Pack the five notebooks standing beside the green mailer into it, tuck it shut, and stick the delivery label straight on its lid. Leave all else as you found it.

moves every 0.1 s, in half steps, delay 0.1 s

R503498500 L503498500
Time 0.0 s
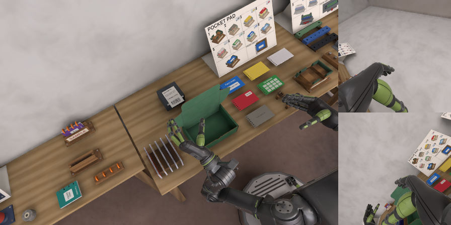C561 R579670334401490486486503599096t515488623i521606624m504606625r487607622l472604602e667694376 L490669331488485598589542517096t515512623i521394624m504394625r487393622l472396602e510763285

R503496500 L503494500
R503488500e500488500 L503486500e500488500
R504476499e500476500 L504474499e501478499
R504464499e500466500 L503464497e501468499
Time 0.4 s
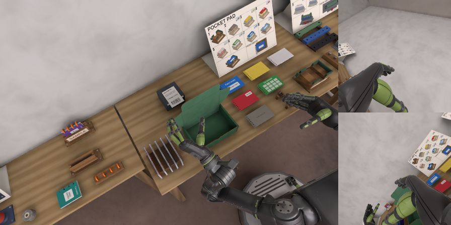C561 R578668334401490486486503599096t515488623i521606624m504606625r487607622l472604602e667693376 L490667331488485598589542517096t515512623i521394624m504394625r487393622l472396602e510762285

R503456500e500460500 L503456500e500460500
R503448500e501454499 L503448500e496450501
R503448500e500454497 L503446500e494448503
R503454500e500458500 L503452500e497456503
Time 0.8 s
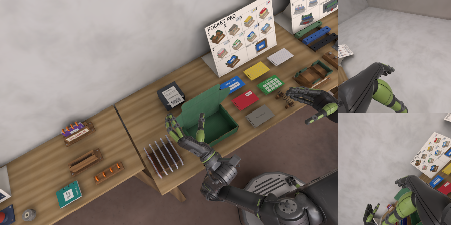C561 R579658335401490486486503599096t515488623i521606624m504606625r487607622l472604602e667684376 L490657331488485598589542517096t515512623i521394624m504394625r487393622l472396602e509753286

R504458499e500460500 L504458499e500460500
R504458499e500460500 L504458499e500462500
R504460499e500462500 L504460499e501464499
R503460500e500460500 L503458500e500462500
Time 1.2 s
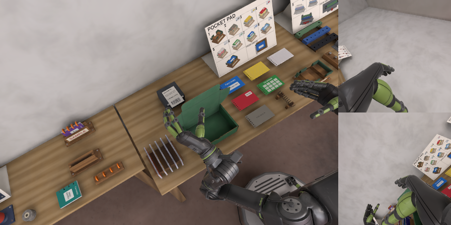C561 R579648335401490486486503599096t515488623i521606624m504606625r487607622l472604602e667675376 L490647331488485598589542517096t515512623i521394624m504394625r487393622l472396602e509743286

R503458500e500460500 L503456500e501460501
R504456499e500458500 L504456499e500458500
R504458499e500458500 L504456499e500460500
R503458497e500460500 L504458499e500460500
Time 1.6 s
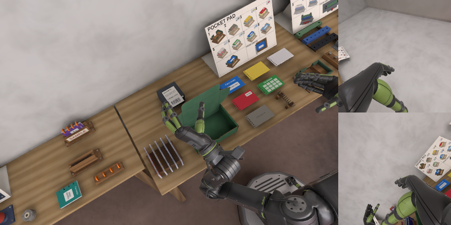C561 R579639335401490486486503599096t515488623i521606624m504606625r487607622l472604602e668666376 L490638331488485598589542517096t515512623i521394624m504394625r487393622l472396602e509734286

R503462497e499462501 L504462499e501466499
R504462499e499462501 L503460497e501464499
R504458499e500460500 L503456497e500458500
R504456499e500460500 L504456499e500460500
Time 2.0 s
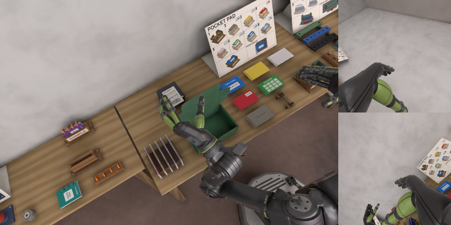C561 R578631335401490486486503599096t515488623i521606624m504606625r487607622l472604602e667657376 L490630331488485598589542517096t515512623i521394624m504394625r487393622l472396602e509725286

R504458499e500460500 L504458499e500460500
R504464499e500462500 L504462499e504466499
R504472499e500468503 L504472499e507476496
R503484500e499482501 L504484499e506488497
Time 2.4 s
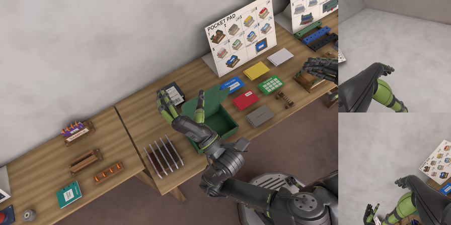C561 R579623335401490486486503599096t515488623i521606624m504606625r487607622l472604602e667648376 L490621331489485598589542517096t515512623i521394624m504394625r487393622l472396602e509716286

hold
R503498497
L503494497
hold
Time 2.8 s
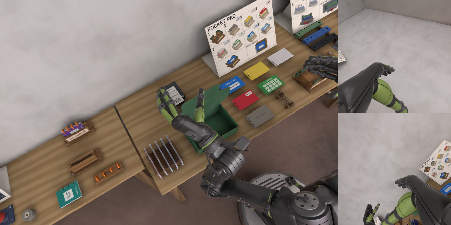C561 R578622335401490486486503599096t515488623i521606624m504606625r487607622l472604602e667646376 L490621331488485598589542517096t515512623i521394624m504394625r487393622l472396602e510715285

hold
B500503501
B499511504
B498524508
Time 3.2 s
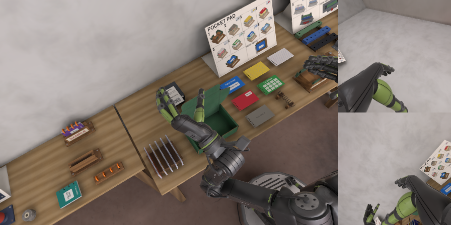C561 R578622334401490486486503599096t515488623i521606624m504606625r487607622l472604602e667646376 L490620331488485598589542517096t515512623i521394624m504394625r487393622l472396602e509715285

B497536511
B496545514
B496550516
B496550516
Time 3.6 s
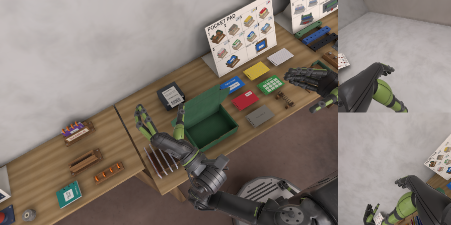C561 R561622324402490482482503598096t515488623i521606624m504606625r487607622l472604602e650645370 L472620317484485598588542521096t515512623i521394624m504394625r487393622l472396602e497715274

B496546515
B497538513
B498527509
B499514504
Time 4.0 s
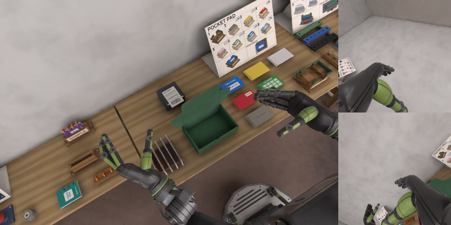C561 R541622311403491478478503597096t515488623i521606624m504606625r487607622l472604602e629646361 L453621300480485597587542524096t515512623i521394624m504394625r487393622l472396602e479715258

hold
hold
hold
hold
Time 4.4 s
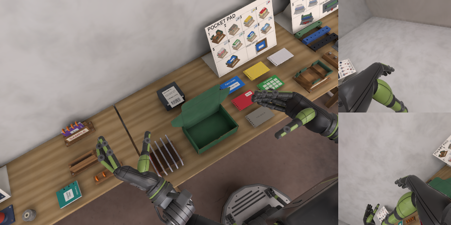C561 R541622311403490478478503597096t515488623i521606624m504606625r487607622l472604602e626646360 L453620300480485597587543524096t515512623i521394624m504394625r487393622l472396602e476714256

hold
hold
hold
hold
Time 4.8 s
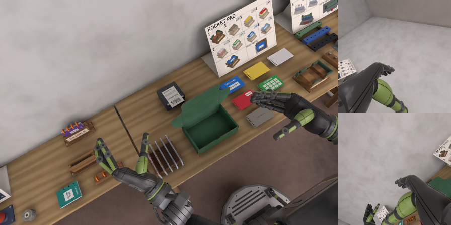C561 R539622310403490478477503597096t515488623i521606624m504606625r487607622l472604602e625646359 L451621298480485597587542525096t515512623i521394624m504394625r487393622l472396602e476715255

hold
hold
R501502499499500499500
R500506500494498497500
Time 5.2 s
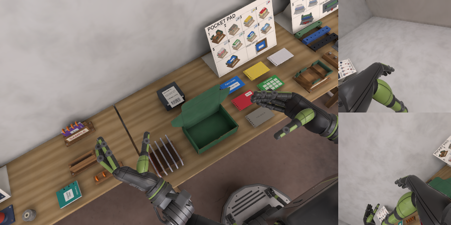C561 R540622310403490478477503597096t515488623i521606624m504606625r487607622l472604602e625646359 L452620299480485597587542525096t515512623i521394624m504394625r487393622l472396602e476715255

R500512503491496494500
R500520506487494493500
R500526508482492490500
R500530506479490487500e514522508
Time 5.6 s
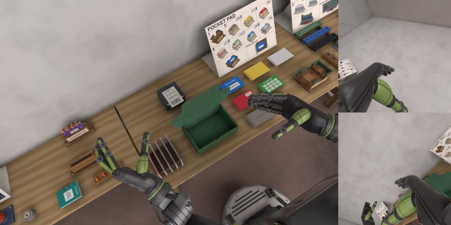C561 R539626311403493475474513596096t515488623i521606624m504606625r487607622l472604602e625648360 L452620299480485597587542525096t515512623i521394624m504394625r487393622l472396602e476715255

R500536506475488486500e517526508
R501542504469486483500e517532508 L503498497
R503544503465486482500e517534508
R507546499460484483500e523538508
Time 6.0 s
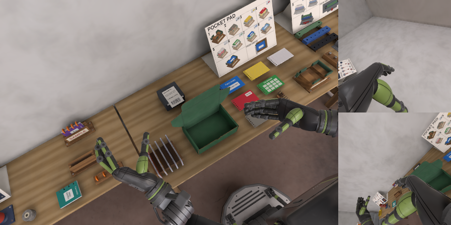C561 R539635312406498467468536588096t515488623i521606624m504606625r487607622l472604602e628654362 L452621299480485597587542525096t515512623i521394624m504394625r487393622l472396602e476715255

R511548497456484482500
R516548493450482482500
R518546487445480482500e531552506
R523540486441480480500e533550501
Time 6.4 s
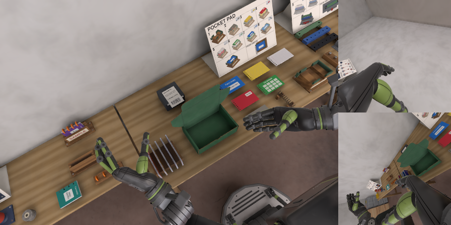C561 R541646310410496456466569564096t515488623i521606624m504606625r487607622l472604602e633665364 L452621299480485597587542525096t515512623i521394624m504394625r487393622l472396602e476715255

R528532483436482482500e535550501
R530526482431482482500e538556498
R534516483428482482500e540554494
R537506486424484483500e542558491
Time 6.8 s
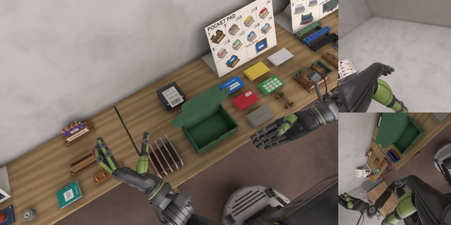C561 R547652306416484449472595516096t515488623i521606624m504606625r487607622l472604602e641676365 L452620299480485597587542525096t515512623i521394624m504394625r487393622l472396602e476715255

R538496490419486485500e547554487
R537484497415486486500e545552483
R537476508412488486500e547548479
R537470520411492485500e549544476
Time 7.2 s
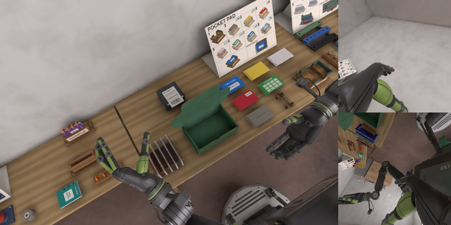C561 R554650306417463458485587453096t515488623i521606624m504606625r487607622l472604602e651688362 L452621299480485597587542525096t515512623i521394624m504394625r487393622l472396602e476715255

R535466532408494485500e552542473
R531466548407496486500e552540470
R527468561407498486500e551534469
R524474572407500486500e549528467
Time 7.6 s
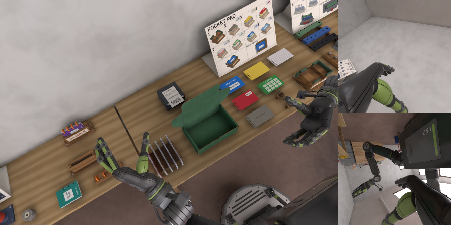C561 R561642316413453486495536407096t515488623i521606624m504606625r487607622l472604602e663696356 L452621299480485597587542525096t515512623i521394624m504394625r487393622l472396602e476715255

R521484583405502485500e552524464
R521496592405504485500e551518463
R520506596407506483500e548512463
R519520598409506483500e547506465
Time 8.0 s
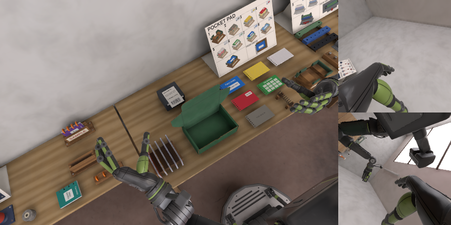C561 R566641337408467520492465406096t515488623i521606624m504606625r487607622l472604602e675701348 L452621299480485597587542525096t515512623i521394624m504394625r487393622l472396602e476715255

R517532596411508485500e545500466
R517546593412508483500
R517556585417508482500
R519564575419508482500
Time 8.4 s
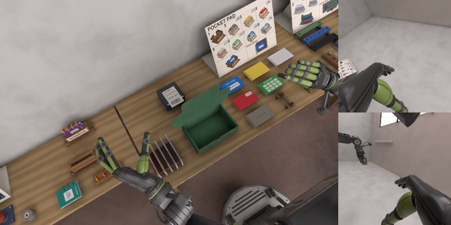C561 R569651359407501536480416450096t515488623i521606624m504606625r487607622l472604602e685701340 L452621299480485597587542525096t515512623i521394624m504394625r487393622l472396602e476715255

R520572565419508482500
R521576555424508483500
R521576544429508483500
R521576532432506483500e524474482
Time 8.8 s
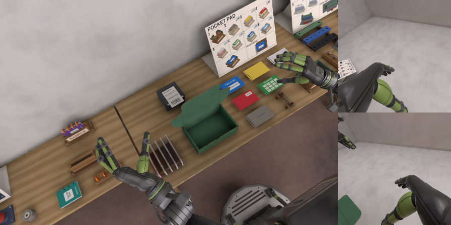C561 R574669373411534531466406507096t515488623i521606624m504606625r487607622l472604602e692697334 L452620299480485597587542525096t515512623i521394624m504394625r487393622l472396602e476715255

R521574521435506483500e520480483
R521574513436506485500e517478486
R520566506443506486500e514478489
R518558499449504486500e511478491
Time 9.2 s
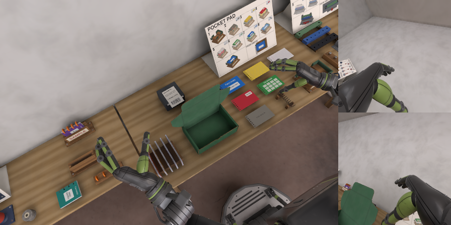C561 R579687377418555512457425551096t515488623i521606624m504606625r487607622l472604602e697691331 L452621299480485597587542525096t515512623i521394624m504394625r487393622l472396602e476715255

R517552491453502487500e510478493
R516546490458504489500e508482494
R514538489462504490500e507482496
R513532487467502490500e506484497
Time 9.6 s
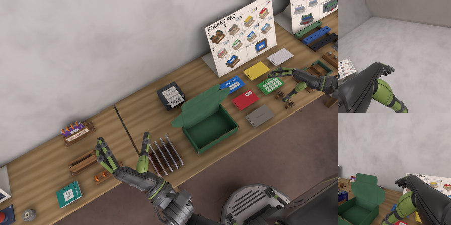C561 R583698375423563493454452574096t515488623i521606624m504606625r487607622l472604602e699687329 L452621299480485597587542525096t515512623i521394624m504394625r487393622l472396602e476715255

R511526489473502493500
R508522489477502494500
R507514490484500496500
R506508491490500496500
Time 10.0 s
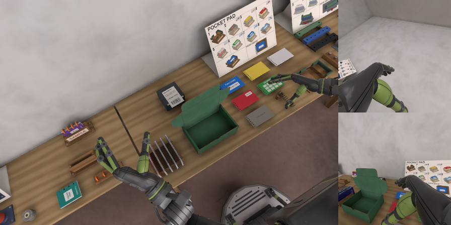C561 R585704373426564481453470583096t515488623i521606624m504606625r487607622l472604602e700684329 L452620299480485597587542525096t515512623i521394624m504394625r487393622l472396602e476715255

R503504494494500497500
hold
hold
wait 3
R501496496
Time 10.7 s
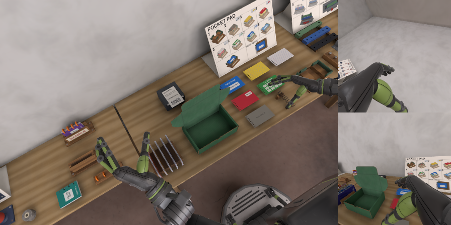C561 R585706372427565478452474584096t515488623i521606624m504606625r487607622l472604602e700683329 L452620299480485597587542525096t515512623i521394624m504394625r487393622l472396602e476715255

R500494494
hold
hold
hold
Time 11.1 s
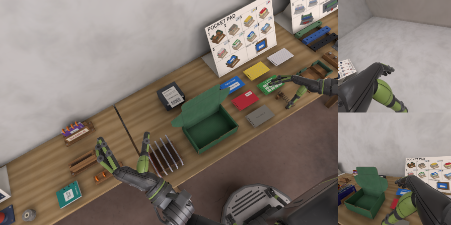C561 R585705372427565478452474584096t515488623i521606624m504606625r487607622l472604602e701682328 L452620299480485597587542525096t515512623i521394624m504394625r487393622l472396602e476715255

R501500499t500510501i500490501m500489500r500489500l500492504 L500512500497498497500t500490501i500510501m500511500r500511500l500508504
R500502500t500512501i500488501m500488500r500488500l500491505 L497530503494498492500t500489501i500512501m500512500r500512500l500509505
R500502500t500513501i500487501m500488500r500489500 L496552504490496484500t500487501i500513501m500512500r500512500
R500502500t500512500i500489500m500488500r500488500l501493503 L494570509486492480500t500488500i500511500m500512500r500512500l501507503
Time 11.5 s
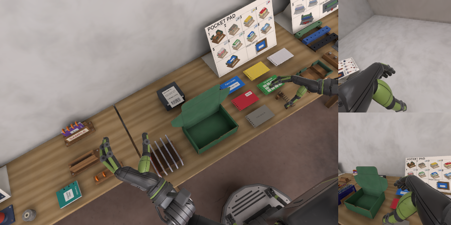C561 R585706372427565478452474584083t515498624i521595625m504596625r488596622l472597606e700682329 L451625300478489597589539524083t515502624i521405625m504404625r488404622l472403606e477717255

R500504497t500512500i500488500m500488500r500488500l501491503 L492586511482492476500t500488500i500511500m500512500r500512500l501509503
R499504499t500512500i500490500m500488500r500488500l500490502 L492594511479492473500t500488500i500510500m500512500r500512500l501510502e523534483
R500504500t500512500i500489500m500488500r500488500l500488501 L490598513479492470500t500488500i500511500m500512500r500512500l500512501e523534483
R500504500t500510500i500488500m500488500r500488500l500489500 L490600513480490472500t500489500i500512500m500512500r500512500l500511500e525534486
